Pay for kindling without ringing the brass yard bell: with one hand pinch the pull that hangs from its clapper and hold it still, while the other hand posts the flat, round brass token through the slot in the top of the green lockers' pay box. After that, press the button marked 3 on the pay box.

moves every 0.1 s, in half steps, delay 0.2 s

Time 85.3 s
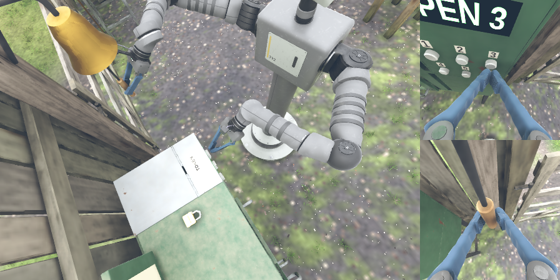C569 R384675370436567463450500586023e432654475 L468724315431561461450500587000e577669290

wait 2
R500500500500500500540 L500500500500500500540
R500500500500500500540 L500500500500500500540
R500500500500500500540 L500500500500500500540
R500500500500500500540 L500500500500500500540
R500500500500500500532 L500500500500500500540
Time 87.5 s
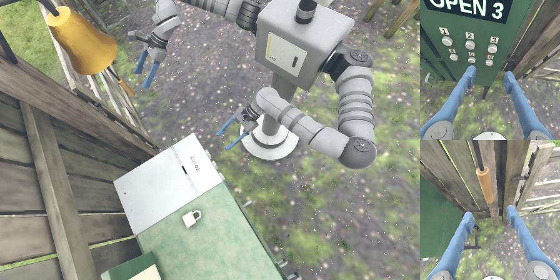C569 R402673380435566462449500586070e434653484 L481718323431561461450500587060e583663290

hold
hold
L500500500
hold
hold
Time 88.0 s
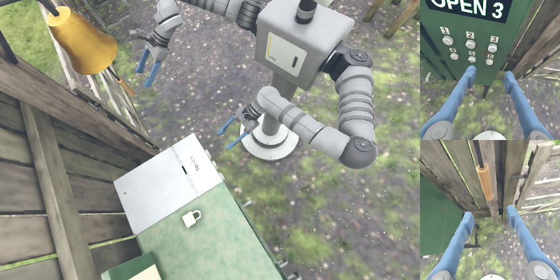C569 R403673381436567463450500586070e434653485 L482718323432561461450500587060e583663290

hold
hold
hold
hold
hold
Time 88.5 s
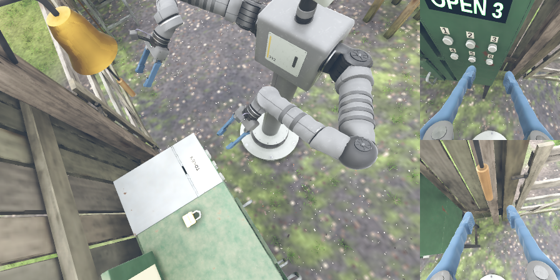C569 R403673381436567463450500586070e434653485 L482718323432561461450500587060e583663290

done
